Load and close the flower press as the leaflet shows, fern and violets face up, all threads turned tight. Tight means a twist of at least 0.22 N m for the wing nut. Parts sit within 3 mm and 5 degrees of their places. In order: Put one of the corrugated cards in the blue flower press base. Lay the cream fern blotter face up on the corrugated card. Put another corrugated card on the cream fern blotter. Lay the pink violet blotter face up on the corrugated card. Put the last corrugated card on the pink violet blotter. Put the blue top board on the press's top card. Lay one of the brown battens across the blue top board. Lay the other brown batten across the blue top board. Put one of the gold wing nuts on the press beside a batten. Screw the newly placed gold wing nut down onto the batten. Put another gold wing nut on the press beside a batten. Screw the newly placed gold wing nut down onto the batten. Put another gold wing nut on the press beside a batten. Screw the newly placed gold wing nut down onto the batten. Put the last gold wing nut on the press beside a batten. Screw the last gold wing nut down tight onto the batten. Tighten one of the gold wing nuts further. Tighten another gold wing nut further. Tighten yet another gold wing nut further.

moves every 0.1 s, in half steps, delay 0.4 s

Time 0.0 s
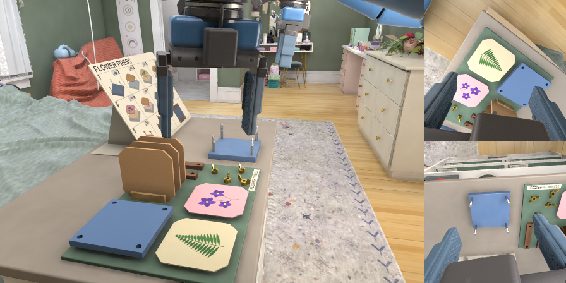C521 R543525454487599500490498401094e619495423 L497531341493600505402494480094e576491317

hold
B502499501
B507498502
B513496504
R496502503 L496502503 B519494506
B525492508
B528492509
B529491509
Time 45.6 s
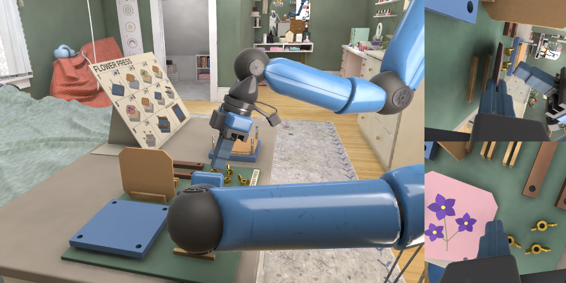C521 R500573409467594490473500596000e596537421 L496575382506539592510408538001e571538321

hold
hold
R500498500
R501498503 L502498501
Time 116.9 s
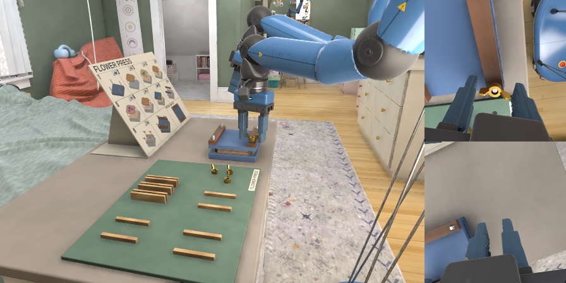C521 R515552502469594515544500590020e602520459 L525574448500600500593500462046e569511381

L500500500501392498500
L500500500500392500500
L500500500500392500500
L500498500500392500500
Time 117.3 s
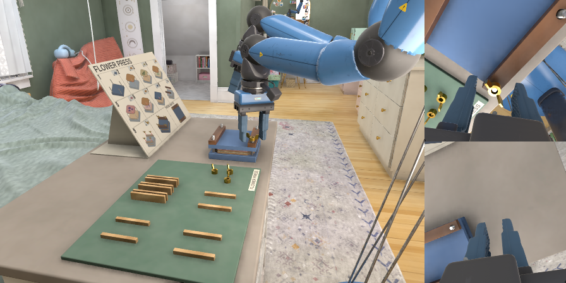C521 R515552502469594515544500590020e602520459 L525574448500600500590500543046e569511381

L500498500500392500500
L500500500502392501500
L500500500502392501500
L501500498501392498500
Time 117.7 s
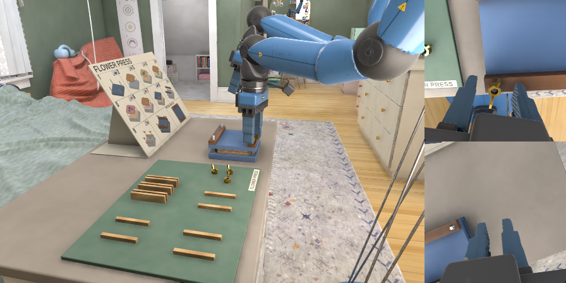C521 R515552502469594515544500590020e602520459 L525574447500600500528500596046e569511381

L500498500501392498500
L500500500500392500500
L502500501500392500500
L502500501500394500500
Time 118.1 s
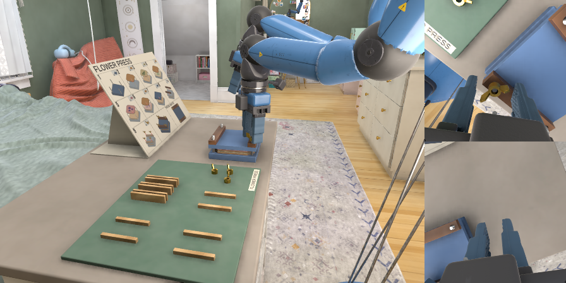C521 R515552502469594515544500590020e602520459 L525574447500600500448500585046e569511381

L500498500500408500500
L500498500502424501500
L500500500502444501500
L501500498500462500500
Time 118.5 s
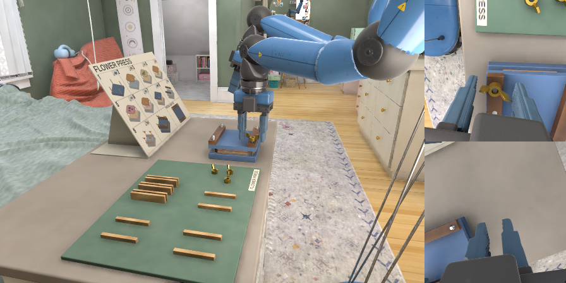C521 R515552502469594515544500590020e602520459 L525574448500600500402500519046e569511381

L501500498500480500500
L500500500
hold
L500498500500502500465
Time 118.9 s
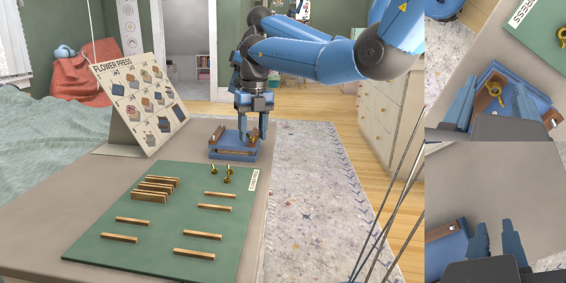C521 R515552502469594515544500590020e602520459 L525574447500600500403500474046e570511381

hold
hold
hold
L500500500
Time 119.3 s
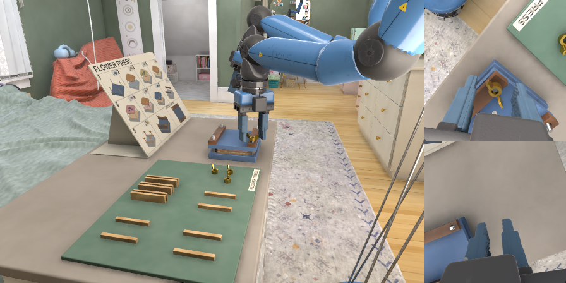C521 R515552502469594515544500590020e602520459 L525574447500600500404500472046e570511381

hold
hold
hold
hold
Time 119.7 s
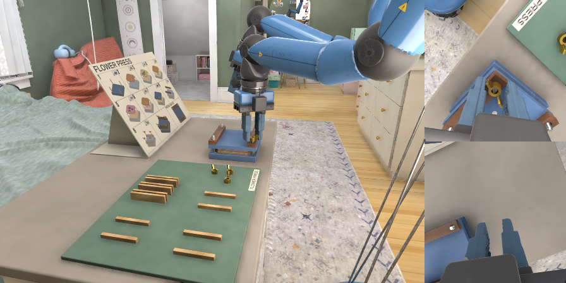C521 R515552502469594515544500590020e602520459 L525574447500600500404500472015e570511381

hold
L500500500500528500500
L500500500500560500500
L500500500500584500500
L500500500499600502500
L500500500499608502500
L500500500498608499500
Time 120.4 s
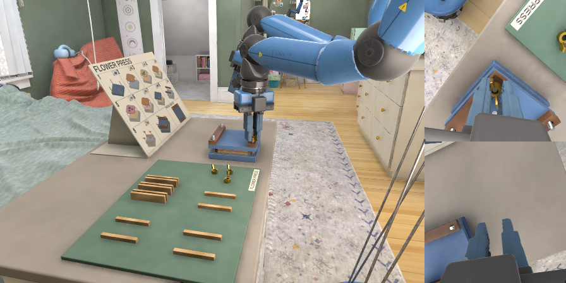C521 R515552502469594515544500590020e602520459 L525574447500600500401500487015e570511381

L500500500498608499500
L500500500500608500500
L500500500500608500500
L500500500500608500500
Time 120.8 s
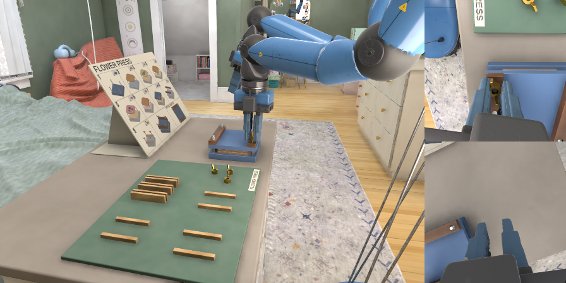C521 R515552502469594515544500590020e602520459 L525574447499600500420499560015e569511381

L500500500500608500500
L500500500499608502500
L500500500499608502500
L500500500500608500500
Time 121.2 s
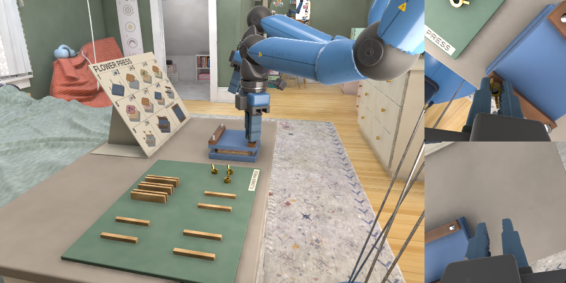C521 R515552502469594515544500590020e602520459 L525574447500600500490500600015e569511381

L500500500500608500500
L500500500499610502500
L500500500499608502500
L500500500498608499500
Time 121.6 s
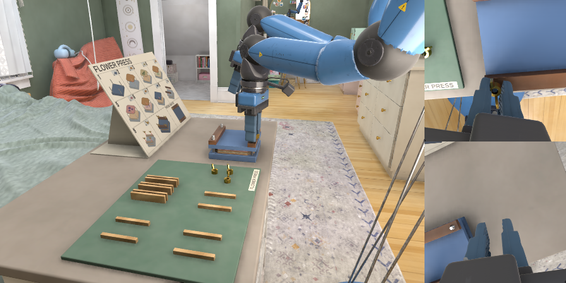C521 R515552502469594515544500590020e602520459 L525574447500600500567500574015e569511381

L500500500498608499500
L500500500499608502500
L500500500500608500500
L500500500500610500500
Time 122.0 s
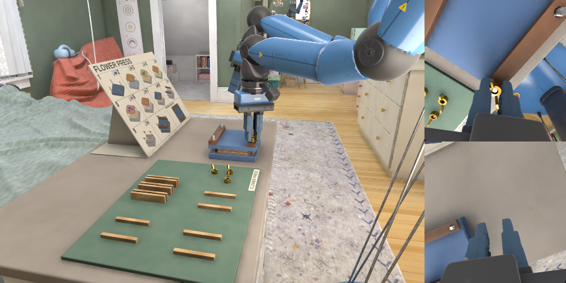C521 R515552502469594515544500590020e602520459 L525574447500600500600500500015e569511381

L500500500500610500500
L500500500500608500500
L500500500500608500500
L500500500500606500500
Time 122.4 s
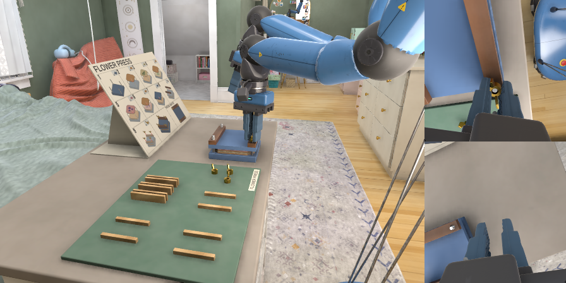C521 R515552502469594515544500590020e602520459 L525574447500600500567500426015e569511381

L500500500500592500500
L500500500500576500500
L500500500500556500500
L500500500500538500531
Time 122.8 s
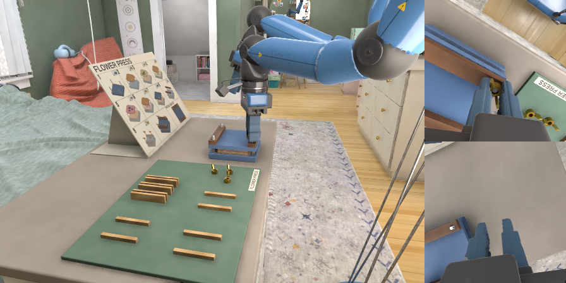C521 R515552502469594515544500590020e602520459 L525574447500600500491500400015e569511381

L500500500500520500500
hold
hold
hold
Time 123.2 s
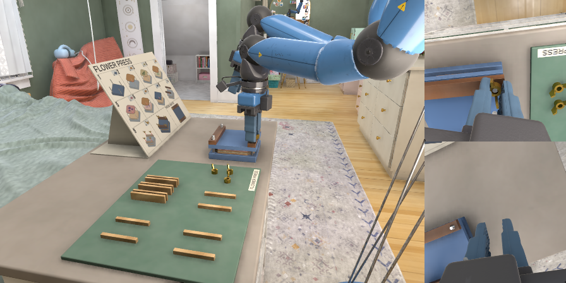C521 R515552502469594515544500590020e602520459 L525574447500600500442500419015e569511381

hold
L500498500502494501500
L500498500502470501500
L501500498500442500500
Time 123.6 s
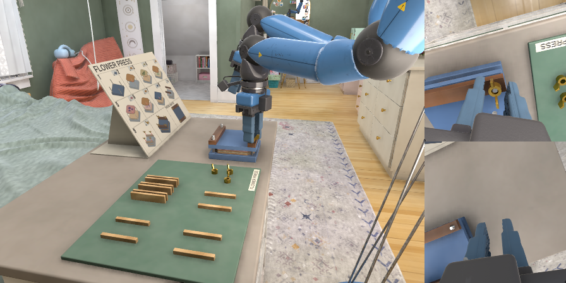C521 R515552502469594515544500590020e602520459 L525574447500600500437500422043e569511381

L500500500500418500500
L500500500500400500500
L500500500500394500500
L500500500500392500500
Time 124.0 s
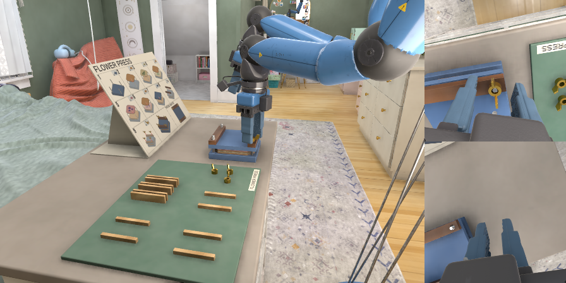C521 R515552502469594515544500590020e602520459 L525574447500600501451500413046e570511381

L500498500500392500500
L500498500500392500500
L500500500500392500500
L502500501500392500500
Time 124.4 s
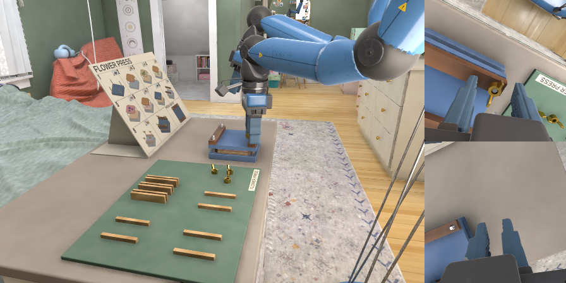C521 R515552502469594515544500590020e602520459 L525574447499600500525500403046e569511381

L500500500502392501500
L501500498502392501500
L501500498501392498500
L500498500501392498500
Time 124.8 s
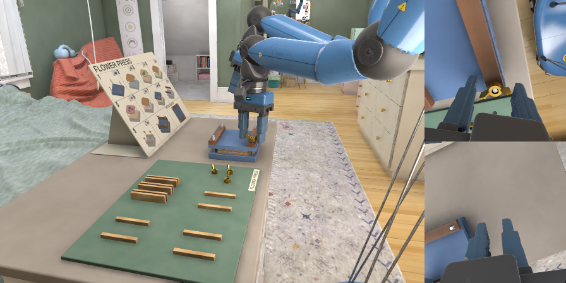C521 R515552502469594515544500590020e602520459 L525574447499600500588500453046e569511381

L500498500500392500500
L500500500500392500500
L500500500500392500500
L500500500502392501500
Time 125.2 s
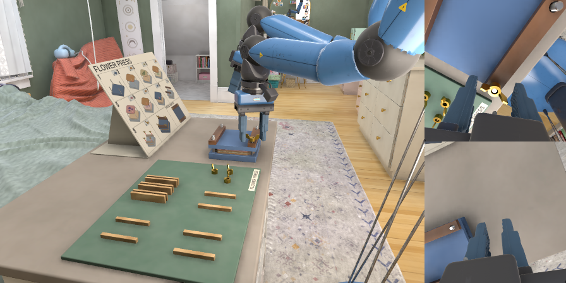C521 R515552502469594515544500590020e602520459 L525574447500600500594500534046e569511381

L500500500502392501500
L500498500501392498500
L500498500501392498500
L500500500500392500500
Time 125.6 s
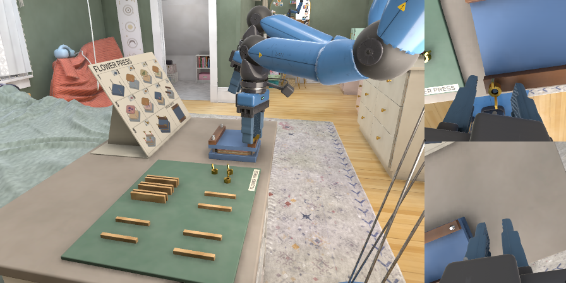C521 R515552502469594515544500590020e602520459 L525574447500600500538500593046e569511381

L503500499500392500500
L502498501500392500500
L500500500500392500500
L500500500502394501500
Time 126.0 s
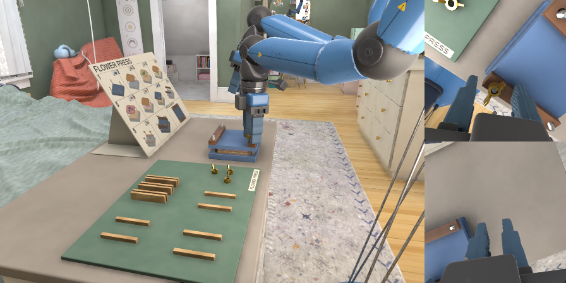C521 R515552502469594515544500590020e602520459 L525574447500600500456500590046e569511381

L501500498502408501500
L500500500500424500500
L500498500500444500500
L500498500500462500500
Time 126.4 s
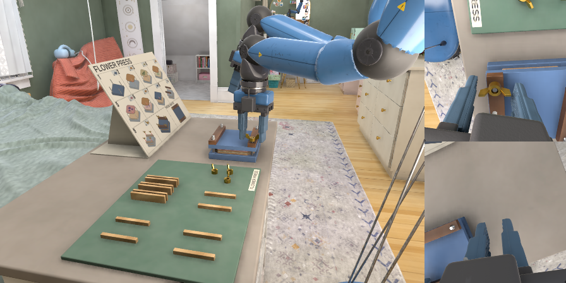C521 R515552502469594515544500590020e602520459 L525574448500600500404500529046e569511381

L500500500500482500500
hold
L500500500500500500500
L500500500500500500465
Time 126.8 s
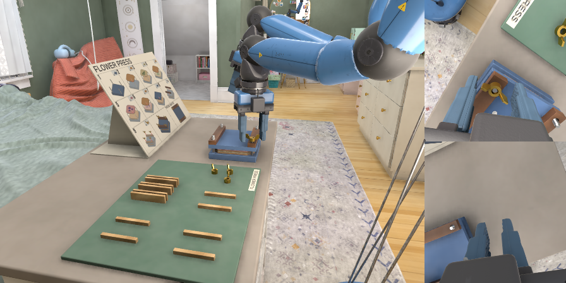C521 R515552502469594515544500590020e602520459 L525574447500600500403500477046e569511381

hold
hold
hold
hold
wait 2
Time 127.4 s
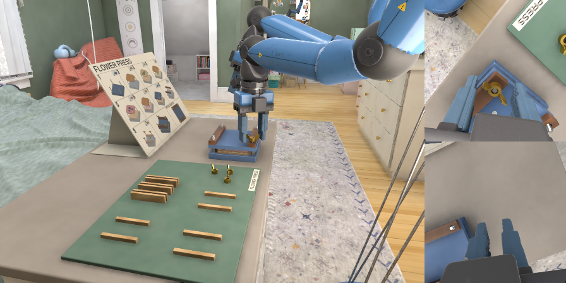C521 R515552502469594515544500590020e602520459 L525574448500600500404500472046e569511381

hold
hold
hold
L501498498500528500500
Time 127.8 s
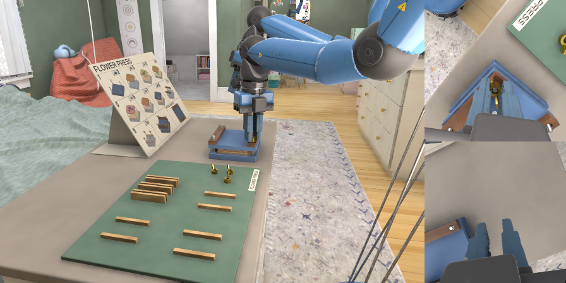C521 R515552502469594515544500590020e602520459 L525574448500600500404500472015e569511381

L501498498500560500500
L500498500500584500500
L500498500500600500500
L500498500499608502500
L500498500499608502500
L500498500500608500500
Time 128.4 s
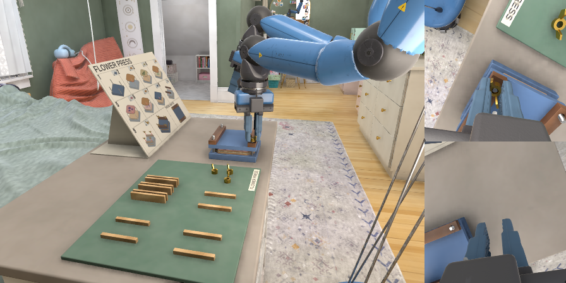C521 R515552502469594515544500590020e602520459 L525574447500600500401500512015e569511381

L500498500500608500500
L500498500500608500500
L500498500500608500500
L499498502499608502500
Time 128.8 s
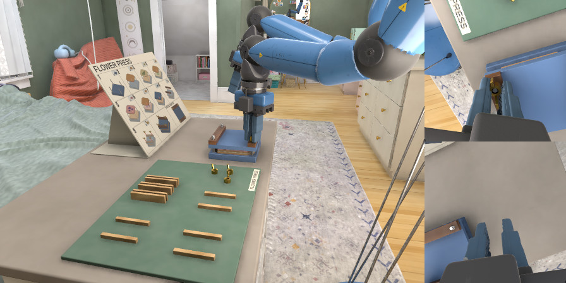C521 R515552502469594515544500590020e602520459 L525574447500600500442500581015e570511381

L499498502499608502500
L502498501500610500500
L500498500500608500500
L500498500498608499500
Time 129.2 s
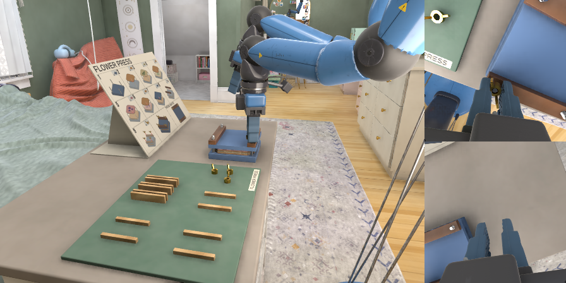C521 R515552502469594515544500590020e602520459 L525574447500600500521500598015e570511381

L500498500499608502500
L502498501499608502500
L502498501500608500500
L500498500500610500500
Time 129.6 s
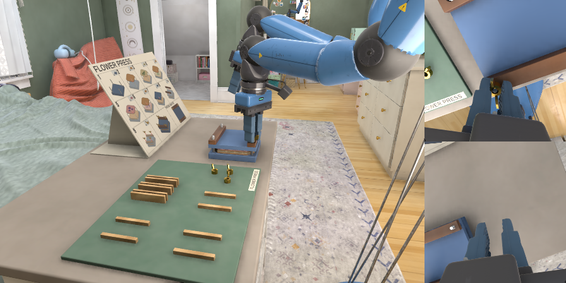C521 R515552502469594515544500590020e602520459 L525574447500600500587500550015e569511381

L500498500500608500500
L500500500500608500500
L500500500499608502500
L501500498499608502500
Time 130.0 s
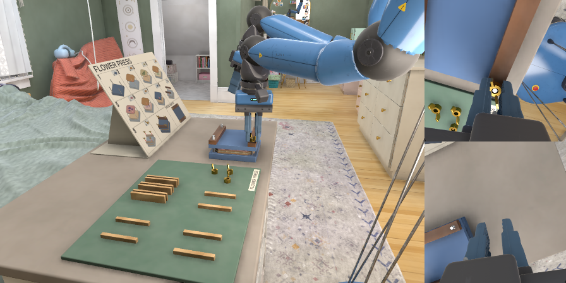C521 R515552502469594515544500590020e602520459 L525574448500600500595500469015e569511381

L501500498500608500500
L501500498498610499500
L501500498497606501500
L501500498500592500500
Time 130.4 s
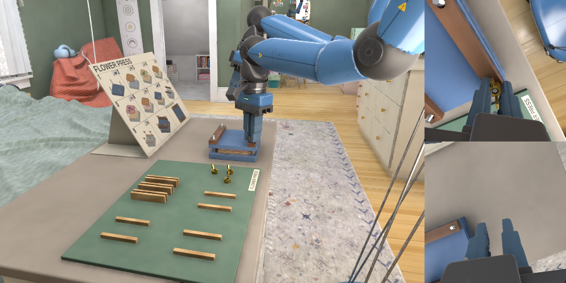C521 R515552502469594515544500590020e602520459 L525575448499600500541501409015e570511381

L501498498500576500500
L501498498500556500500
L501498498500538500531
L501498498500520500500
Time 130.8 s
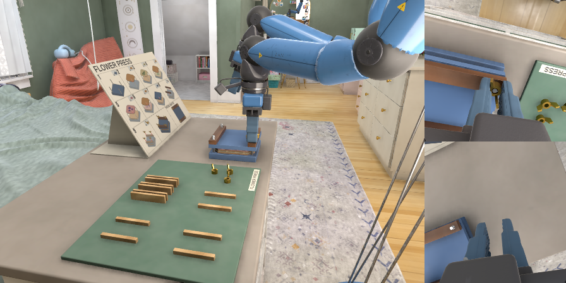C521 R515552502469594515544500590020e602520459 L525575448500600500465500406015e569511381

hold
hold
hold
L500500500
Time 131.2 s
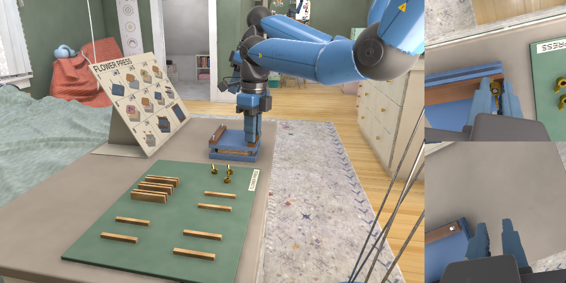C521 R515552502469594515544500590020e602520459 L525575447500600500438500422015e570511381

hold
hold
L500498500500496500500
L500498500500470500500
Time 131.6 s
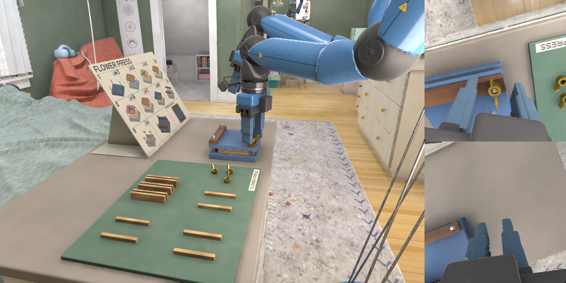C521 R515552502469594515544500590020e602520459 L525575447500600500438500422046e570511381

L500500500500442500500
L500500500500418500500
L500500500500400500500
L502500501500394500500
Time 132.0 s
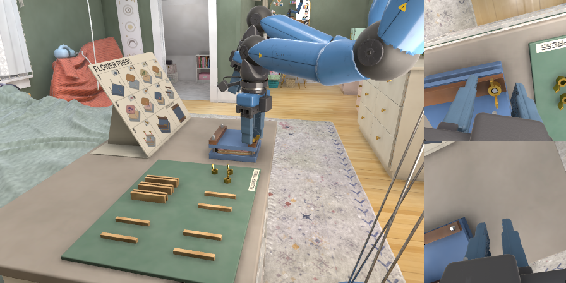C521 R515552502469594515544500590020e602520459 L525574447500600500446500416046e569511381

L502500501500392500500
L500498500500392500500
L500498500500392500500
L501500498500392500500
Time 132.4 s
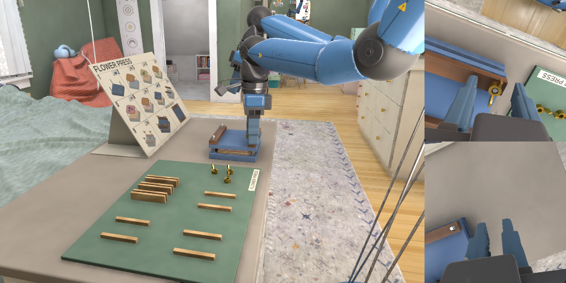C521 R515552502469594515544500590020e602520459 L525575448500600500514500401046e569511381

L501500498500392500500
L500500500500390500500
L500500500502392501500
L500500500502392501500
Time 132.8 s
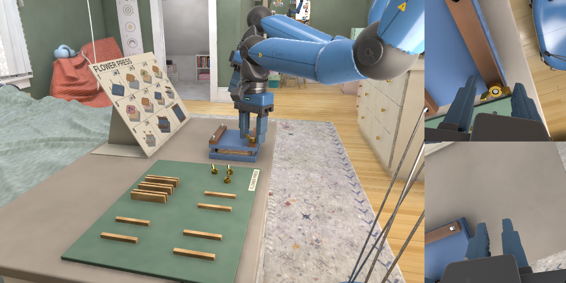C521 R515552502469594515544500590020e602520459 L525574448500600500583500444046e569511381

L500498500501392498500
L500498500501392498500
L500500500500392500500
L500500500500392500500
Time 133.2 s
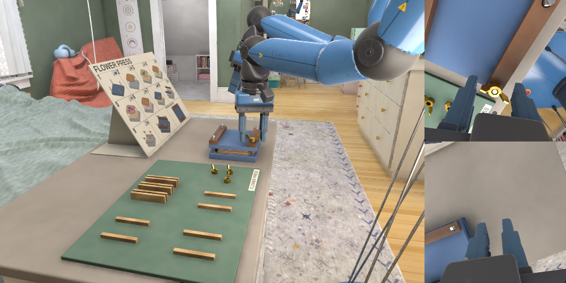C521 R515552502469594515544500590020e602520459 L525575447499600500597501525046e570511381

L500498500500392500500
L501500498500392500500
L501500498502392501500
L500500500502392501500
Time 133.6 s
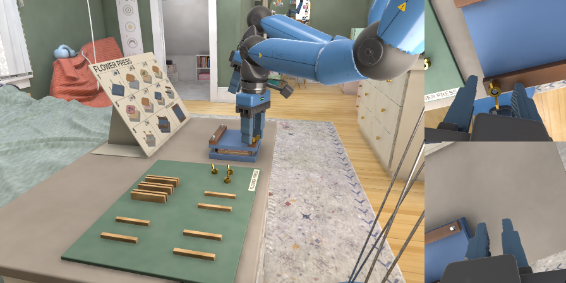C521 R515552502469594515544500590020e602520459 L525575448500600500547500588046e569511381

L500500500500392500500
L500498500500392500500
L500498500502392501500
L500500500502394501500
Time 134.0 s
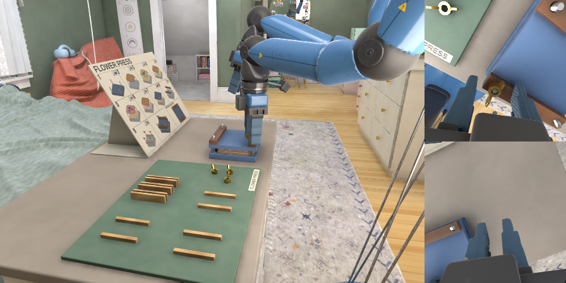C521 R515552502469594515544500590020e602520459 L525575447499600500466500594046e570511381

L500500500501396498500
L500498500501406498500
L500500500500422500500
L502500501500444500500
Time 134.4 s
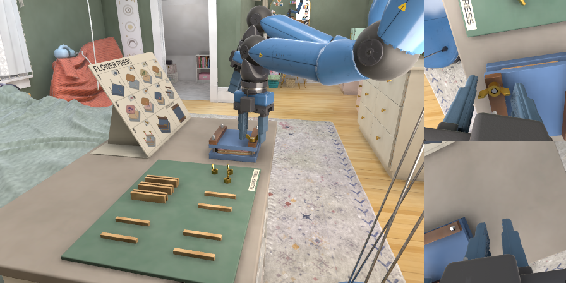C521 R515552502469594515544500590020e602520459 L525575447499600500408499538046e570511381

L502500501500464500500
L501500498500482500500
hold
L500498500
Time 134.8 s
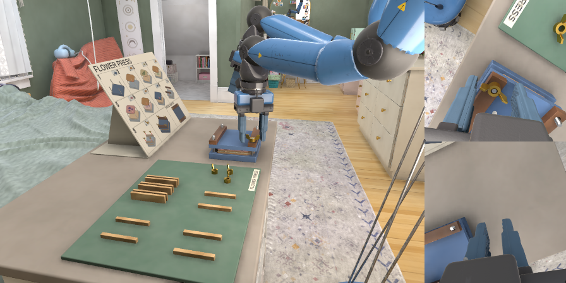C521 R515552502469594515544500590020e602520459 L525575448500600500402500479046e569511381

L500498500500500500465
hold
L500500500
hold
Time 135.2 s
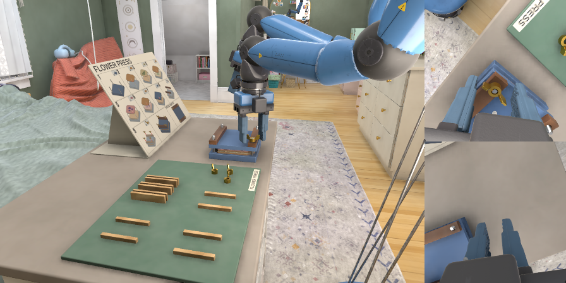C521 R515552502469594515544500590020e602520459 L525575447500600500404500471046e569511381

hold
hold
hold
hold
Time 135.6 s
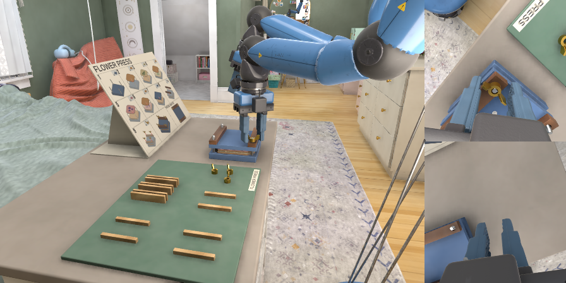C521 R515552502469594515544500590020e602520459 L525575447500600500404500471023e569511381

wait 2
L500500500500528500500
L500500500500558500500
L500500500500580500500
L500500500500594500500
L500500500500600500500
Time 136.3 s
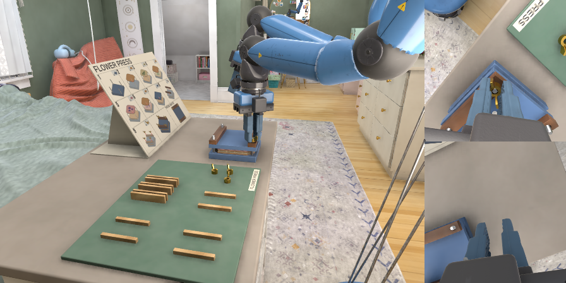C521 R515552502469594515544500590020e602520459 L525574447500600500402500480015e569511381

L500500500500602500500
L500500500500602500500
L500500500500602500500
L500500500500602500500
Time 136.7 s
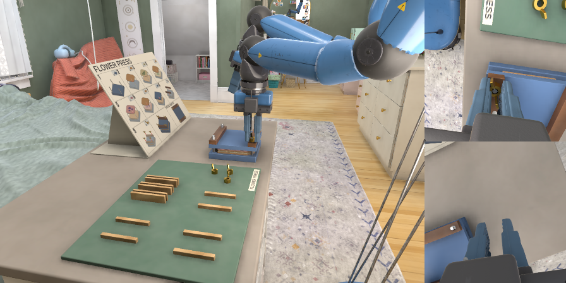C521 R515552502469594515544500590020e602520459 L525575447500600500411500546015e569511381

L500500500500602500500
L500500500500602500500
L500500500500602500500
L500500500500600500500
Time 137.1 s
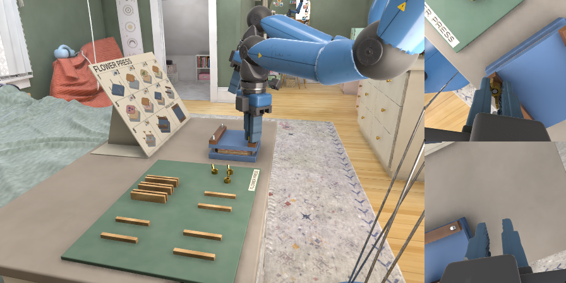C521 R515552502469594515544500590020e602520459 L525575447500600500470500595015e569511381

L500500500500600500500
L500500500500602500500
L500500500499602502500
L500500500499602502500
